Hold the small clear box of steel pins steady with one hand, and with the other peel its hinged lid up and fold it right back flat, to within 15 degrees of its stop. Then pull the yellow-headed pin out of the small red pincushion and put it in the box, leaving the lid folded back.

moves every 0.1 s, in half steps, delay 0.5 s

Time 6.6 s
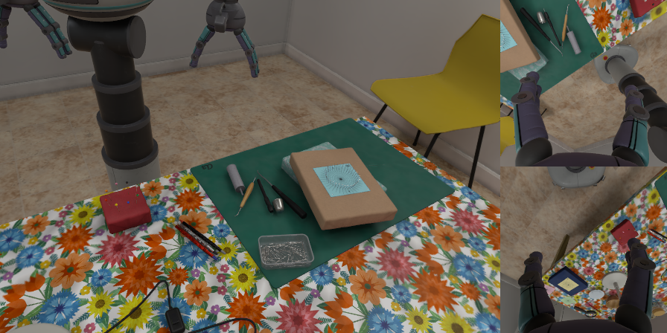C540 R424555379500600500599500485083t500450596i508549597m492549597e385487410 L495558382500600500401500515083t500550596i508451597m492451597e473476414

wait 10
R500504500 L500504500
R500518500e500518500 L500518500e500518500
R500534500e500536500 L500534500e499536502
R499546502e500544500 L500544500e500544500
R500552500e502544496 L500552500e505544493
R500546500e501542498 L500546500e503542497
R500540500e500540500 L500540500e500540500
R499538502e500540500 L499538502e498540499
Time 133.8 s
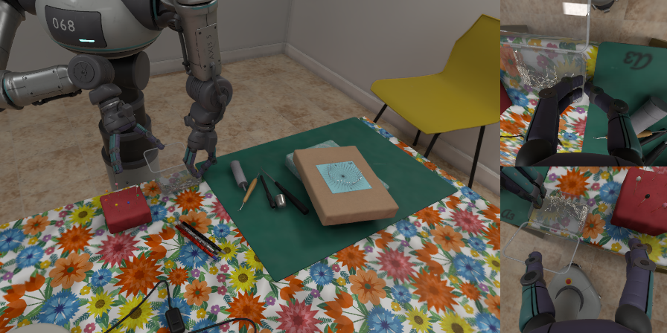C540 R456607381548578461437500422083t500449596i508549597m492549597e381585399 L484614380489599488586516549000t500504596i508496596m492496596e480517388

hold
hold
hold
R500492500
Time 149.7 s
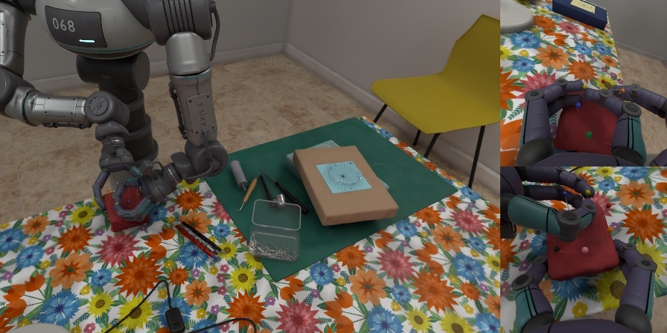C540 R453614358529558423406500465059t500463596i508532597m492533597e387591404 L455607347419537455446480582000t500505585i508495586m492495585e480538378

L500492500t500499500m500501500
L499486497
L500484496
L500484496m500501499
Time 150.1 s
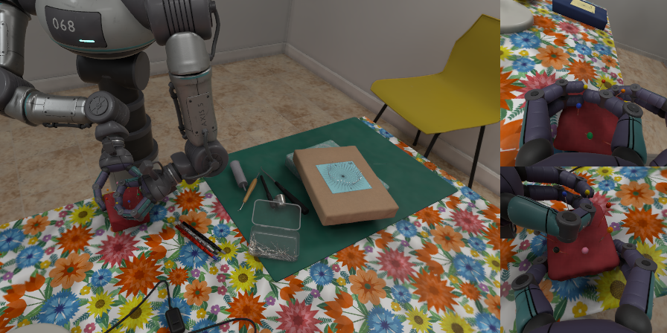C540 R453614358529558423406500465059t500463596i508532597m492533597e387591404 L454607347419537455446480582000t500505583i508495585m492496584e480538378

L500482496t500499500
L499482497
L499484497
L500484496t500498499m500501500
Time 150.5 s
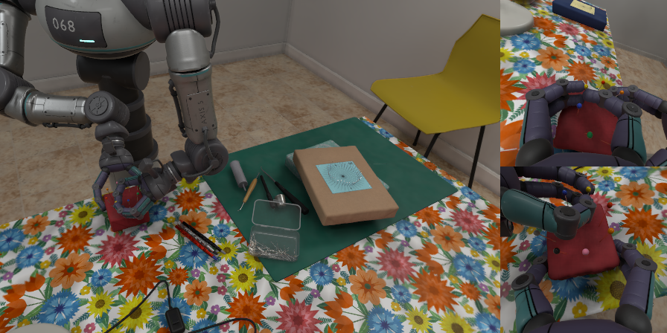C540 R453614358529558423406500465058t500463596i508533597m492533597e387591404 L454606347419537455446480582000t500505583i508496585m492496585e479537378

L501490498
hold
hold
hold
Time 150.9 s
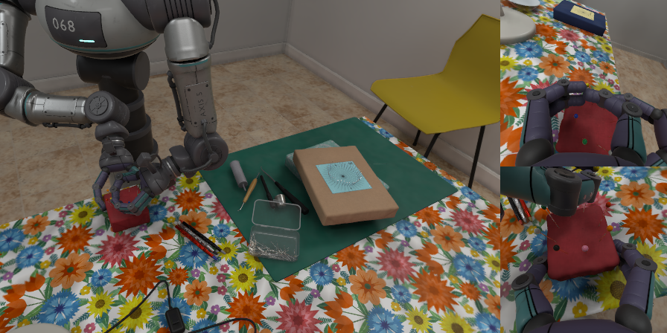C540 R454614358529558423406500465058t500463596i508532597m492533597e387591404 L454603346419537455446480582000t500505584i508497584m492497584e479534379

L503492499
L507486499498502499500
L510482498492512492500
Rt500504500m500496500 L512482498489522485500
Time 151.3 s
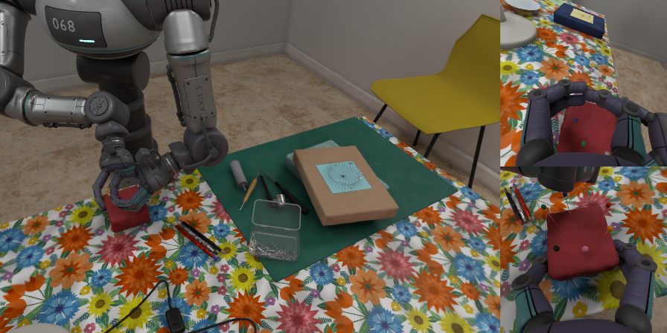C540 R454614358529558423406500465058t500463596i508532597m492533597e387591404 L454601346419537455446480582000t500505584i508498584m492497584e479532380

Rt500501500i500499500m500499500 L513482499486526481500
Rt500499500i500501500m500501500 L516482498484528480500
L518482499485528479500
Rt500499500i500501500m500501500 L522484499487528479500
